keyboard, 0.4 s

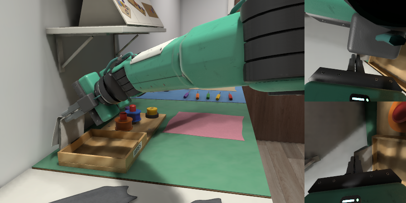R -192 194 732, -86 50 11, 49 86 -13, 3. L -209 193 645, -80 50 32, 49 86 -13, 3. Base. Camera 313, 0 24 97, 100 2 0

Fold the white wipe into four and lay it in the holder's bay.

R> d63 f28 s17 k4 l13 x2 L> d63 f28 s17 k3 l13
